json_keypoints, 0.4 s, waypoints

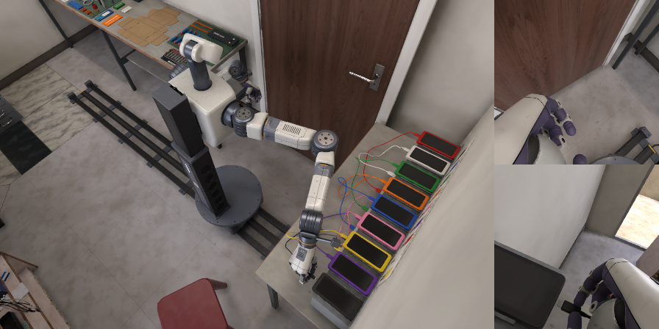R -178 -801 921, 1 -36 -93, -99 -11 3, 2, tips 18 34 106, 19 57 108, 7 45 65, -10 43 57, -22 42 52. L 365 63 783, -51 -44 -74, -86 21 46, 14, tips 17 -26 106, 17 -67 108, 7 -43 74, -10 -40 66, -21 -39 60. Base. Camera -444 -924 2104, 31 45 -84, 72 -69 -10
{"right": {"points": [-179.0, -758.7, 1033.0, -166.7, -800.1, 920.5, -188.5, -802.6, 921.1], "thumb": [17.9, 33.9, 106.2], "index": [18.7, 56.9, 108.3], "middle": [6.7, 44.9, 65.2], "ring": [-9.7, 42.6, 57.2], "little": [-22.0, 41.6, 51.9]}, "left": {"points": [425.8, 116.1, 871.5, 350.4, 66.8, 790.4, 379.7, 59.8, 774.6], "thumb": [17.1, -26.2, 106.2], "index": [17.2, -67.3, 107.8], "middle": [6.5, -43.2, 74.4], "ring": [-9.7, -39.9, 65.9], "little": [-21.3, -38.8, 59.7]}, "base": [0.0, 0.0, 0.000]}

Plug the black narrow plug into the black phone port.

{"right": {"points": [-178.4, -763.2, 1033.0, -167.1, -804.7, 920.5, -187.0, -806.9, 921.1], "thumb": [18.1, 36.1, 105.1], "index": [19.4, 52.9, 106.3], "middle": [6.7, 44.9, 65.3], "ring": [-9.8, 42.6, 57.2], "little": [-21.8, 41.6, 51.9]}, "left": {"points": [425.6, 116.0, 871.5, 349.9, 66.8, 790.5, 379.7, 59.6, 774.5], "thumb": [17.1, -25.6, 106.8], "index": [17.1, -67.2, 107.9], "middle": [6.6, -43.3, 74.6], "little": [-20.8, -38.8, 59.1]}}
